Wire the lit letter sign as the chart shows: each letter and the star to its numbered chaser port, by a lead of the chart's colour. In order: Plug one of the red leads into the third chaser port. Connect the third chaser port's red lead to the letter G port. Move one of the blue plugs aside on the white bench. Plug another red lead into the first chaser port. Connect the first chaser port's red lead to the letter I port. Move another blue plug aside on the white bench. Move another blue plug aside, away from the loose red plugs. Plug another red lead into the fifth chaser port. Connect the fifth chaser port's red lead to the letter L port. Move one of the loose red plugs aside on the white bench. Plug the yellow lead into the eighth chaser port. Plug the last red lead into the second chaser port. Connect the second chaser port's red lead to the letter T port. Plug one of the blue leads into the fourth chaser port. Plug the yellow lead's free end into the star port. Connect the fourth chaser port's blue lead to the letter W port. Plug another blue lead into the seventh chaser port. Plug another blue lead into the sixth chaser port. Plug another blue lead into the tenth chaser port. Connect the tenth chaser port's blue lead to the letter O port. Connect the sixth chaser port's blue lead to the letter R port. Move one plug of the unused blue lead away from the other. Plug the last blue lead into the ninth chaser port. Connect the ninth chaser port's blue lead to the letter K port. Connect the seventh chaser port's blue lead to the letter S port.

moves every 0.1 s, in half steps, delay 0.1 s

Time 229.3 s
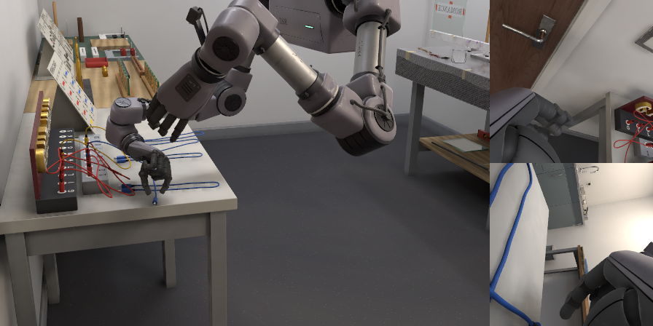C519 R440649623505568427595475483010t515529624i522565625m505543574r489540566l473537559e485603689 L467567532491546588576445536096t515512623i526395624m505394625r484394622l460398603e555578525

R500510500
R500520500
R499526498
R500526500
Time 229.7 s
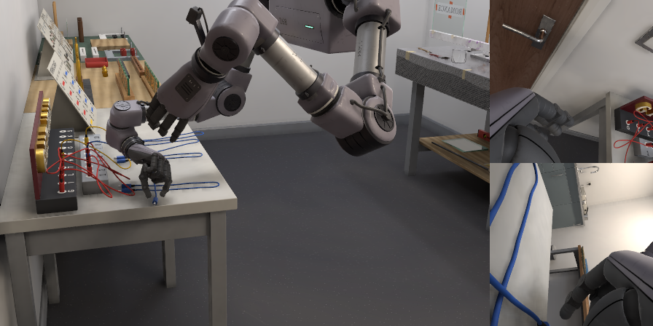C519 R440651623505568427595474483010t515529624i522565625m505543574r489540566l473537559e485603688 L467567532491546588576445536096t515512623i526395624m505394625r484394622l460398603e555578525

R500522500
R500516500
R500512500
R501510497502500499500t503497501
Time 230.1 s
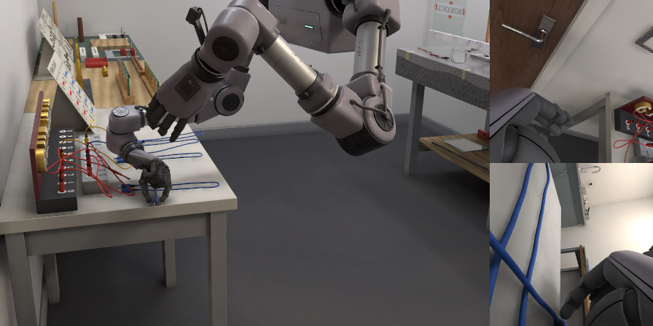C519 R440656624505568427595475483007t512532623i522565625m505543574r489540566l473537559e484603687 L467567532491546588576445536096t515512623i526395624m505394625r484394622l460398603e555578525

R503508497t505496501
Rt505494502
Rt505496502i500499500
Rt504500501i500496500
Rt503501501
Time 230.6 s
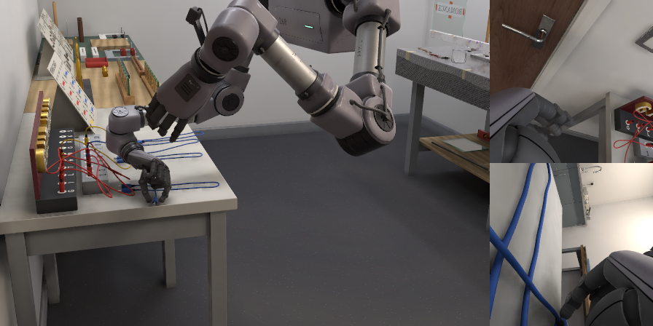C519 R439656624505568427595475483006t512533623i522564625m505543574r489540566l473537559e484603687 L467567532491546588576445536096t515512623i526395624m505394625r484394622l460398603e555578525

Rt503502501i499496500
Rt503502501i499495500
Rt503503501
Rt503504500i499494499
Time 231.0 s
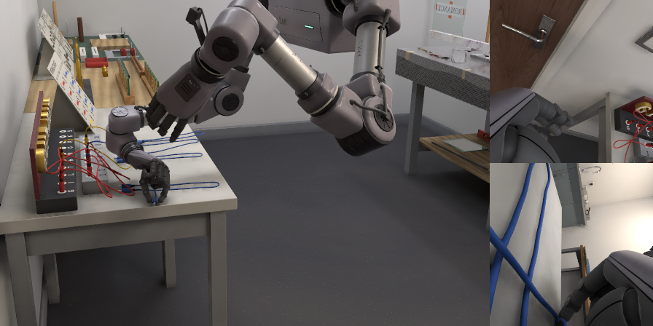C519 R439656624505568427595475483003t512534624i522561626m505543574r489540566l473537559e484603687 L467567532491546588576445536096t515512623i526395624m505394625r484394622l460398603e555578525

Rt503505500i499493499
R504506499t503504500
R504500499t503503499i500495498
R503490497t503508497i499491496m500500498r500500498l500500498
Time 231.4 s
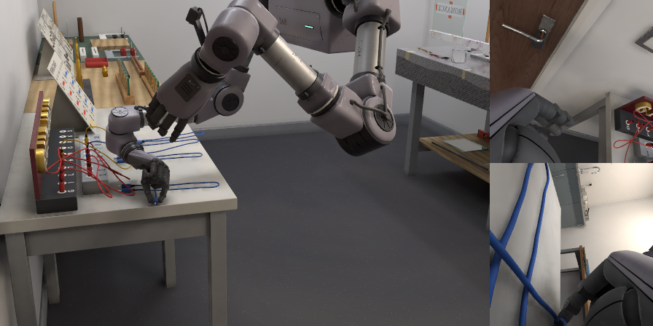C519 R440655623506568427595474483000t512537625i521559627m505543574r489540566l473537559e484603687 L467567532491546588576445536096t515512623i526395624m505394625r484394622l460398603e555578525

R501476497t503513495i499488495m500500497r500500497
R498466501t502509497i500492497m500500497r500500497l500500497
R499474503t502505499i500495499m500500497r500500497
Rm500500497r500500497l500500498
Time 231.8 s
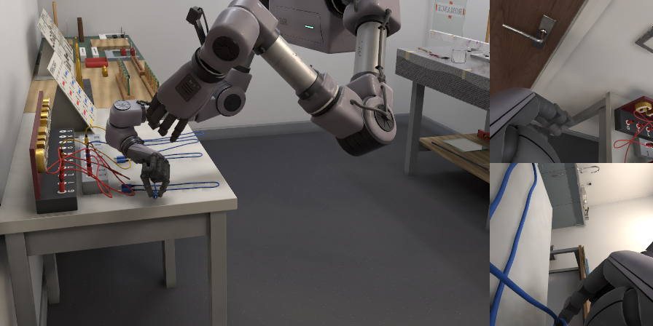C519 R440650623505568427595475483000t513537624i521558626m505543571r489540563l473537557e485603688 L467567532491546588576445536096t515512623i526395624m505394625r484394622l460398603e555578525

Rm500500497l500501498
Rm500500497r500501498
hold
R500486500503502497500t501505498i500495498
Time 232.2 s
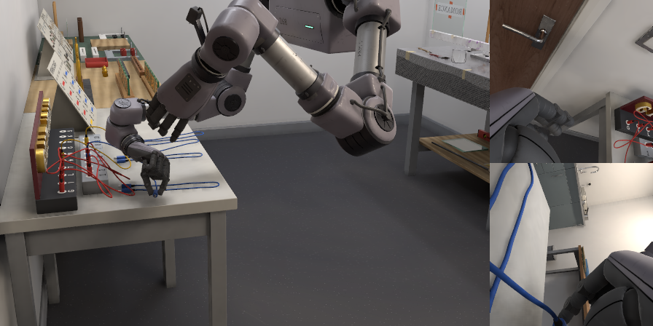C519 R440650623505568427595475483000t513537624i521559626m505544567r489541560l473538554e485603688 L467567532491546588576445536096t515512623i526395624m505394625r484394622l460398603e555578525

R498466501507506495500m500500501
R491448505514512493500r500500501
R486438509521520488500
R478436515527528481500
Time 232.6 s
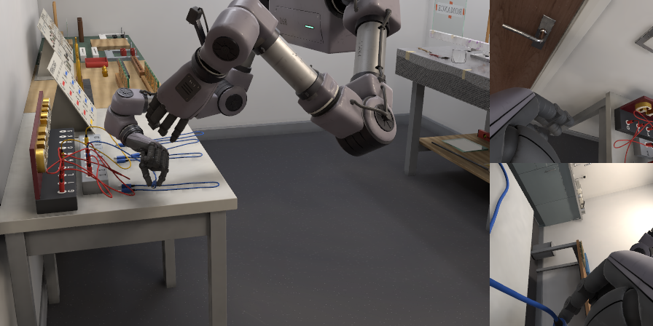C519 R439644624504572431594473477000t513537624i521559626m505543567r488541560l473538554e486604690 L467567532491546588576445536096t515512623i526395624m505394625r484394622l460398603e555578525

R469438520534536477500
R462446525535540474500
R458454526537544474500
R458464530535546472500
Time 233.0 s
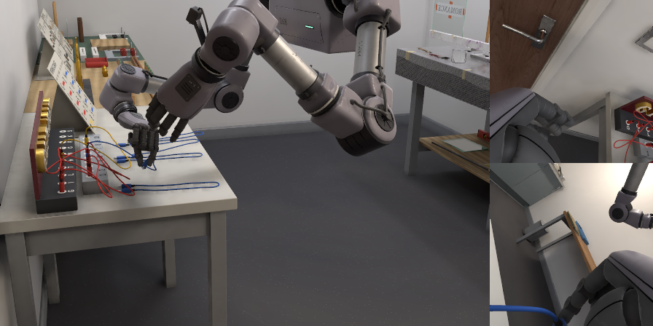C519 R432631629502587451577468445000t513537624i521559626m505544568r488541560l473538554e483602696 L467567532491546588576445536096t515512623i526395624m505394625r484394622l460398603e555578525

R458472530533548473500
R455478534533548473500t501504499
R455482534531550474500
R451484535529552474500
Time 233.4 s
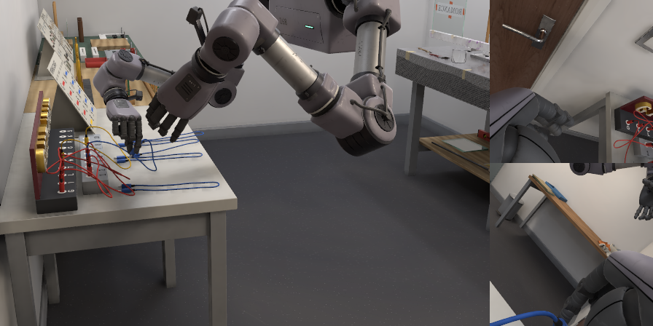C519 R423625637507596473547473416000t513536624i521558626m505544568r488541560l473538554e478600700 L467567532491546588575445536096t515512623i526395624m505394625r484394622l460398603e555578525

R450486538527554475500
R450490538523554477500
R451492539521556477500
R449494542520558478500
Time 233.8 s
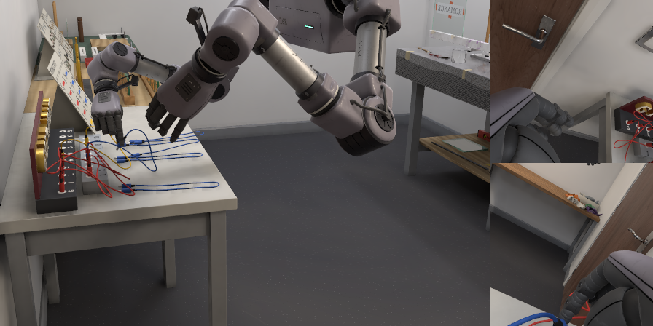C519 R413623645517598486507485401000t513536624i521558626m505544568r488541560l473538554e474597705 L467567532491546588576445536096t515512623i526395624m505394625r484394622l460398603e555578525

R449496542518558479500
R448498545516558479500
R450500544514558480500
R449500546510560481500t501506499
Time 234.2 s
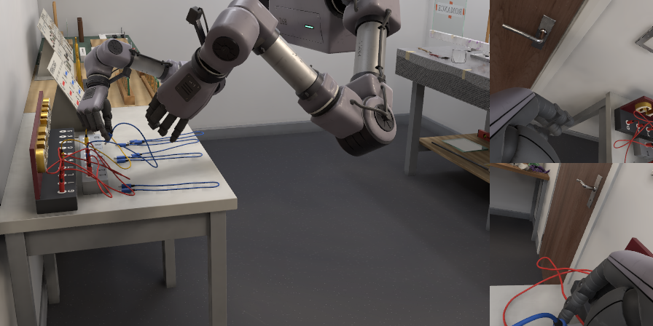C519 R403622654528595489464499407000t513536624i521558626m505544568r488541560l473538554e470593710 L467567532491546588576445536096t515512623i526395624m505394625r484394622l460398603e555578525

R450502548506560483500i500494498m500500499r500500499
R450504550505562483500t501507498i500493498r500501498l500501499
R450504550503562486500t501507498m500501498
R452506550500562487500m500501498r500501498l500501499
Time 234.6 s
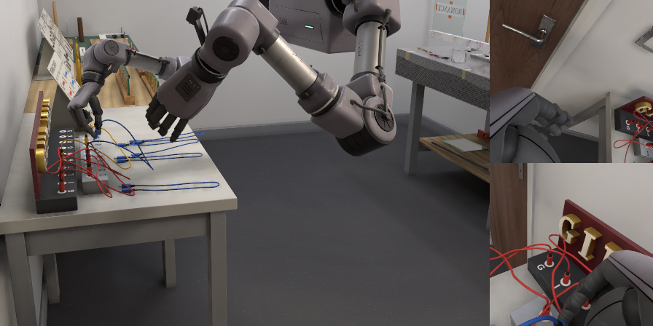C519 R392622664533592479428510431000t512537624i521558626m505544567r488542559l473539554e469590716 L467567532491546588576445536096t515512623i526395624m505394625r484394622l460398603e555578525

R452506550498560488500
R450508550494562489500
R450510550491562493500
R453514551489562493500
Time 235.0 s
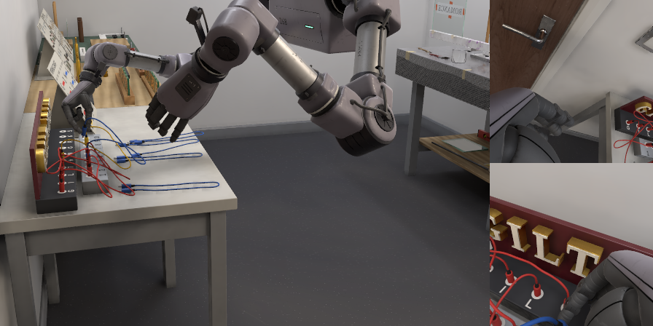C519 R382623674528588462406516469000t511537624i521558626m505545565r488542558l472540553e469588722 L467567532491546588576445536096t515512623i526395624m505394625r484394622l460398603e555578525

R455516551487560494500
R455520551484560497500
R456526548481558501500
R460532547481554501500
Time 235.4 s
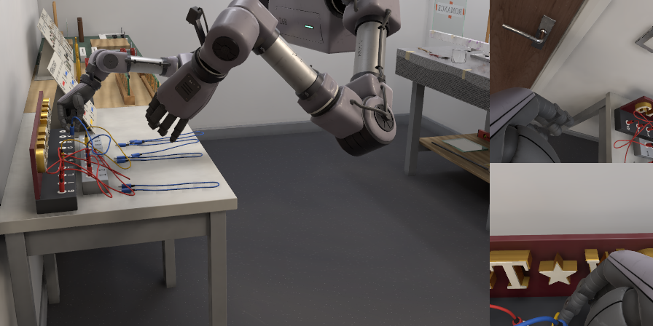C519 R372626683514583446402519504000t511537624i521558626m505545565r488542558l472540553e471587726 L467567532491546588576445536096t515512623i526395624m505394625r484394622l460398603e555578525

R462536542481548501500
R469542533484538502500
R477548523486530503500
R486546514491518503500
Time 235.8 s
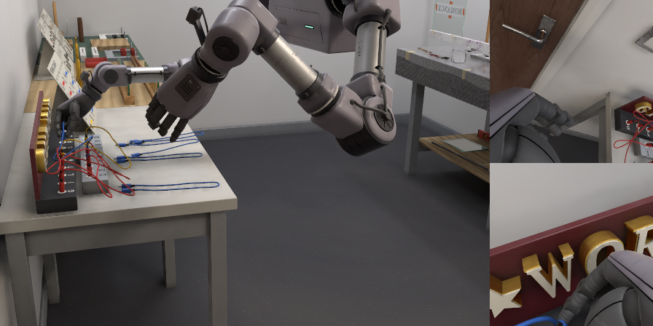C519 R364633692493575434409521534000t511537624i521558626m505545565r488542558l472540553e472588725 L467567532491546588576445536096t515512623i526395624m505394625r484394622l460398603e555578525

R492540507494510502500
R497526503t503505499m500500499l500500499
Ri499494498
R500502500t503504499i500496498m500500501r500499501l500500501
